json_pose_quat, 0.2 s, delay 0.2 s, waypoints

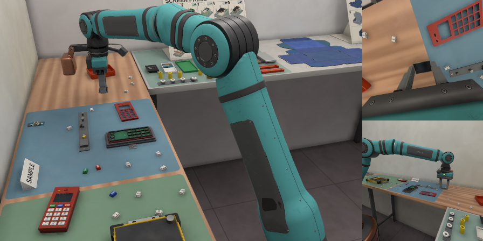R 748 -505 877, 0 0 -100, -35 94 0, 43. Camera 268 543 1372, 16 -86 -49, -98 -18 0
{"arm": {"position": [0.748, -0.505, 0.877], "rotation": [0.002, 0.177, -0.984, 0.001], "gripper": 0.043}}

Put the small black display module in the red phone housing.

{"arm": {"position": [0.697, -0.423, 0.891], "rotation": [0.002, 0.171, -0.985, 0.001], "gripper": 0.039}}
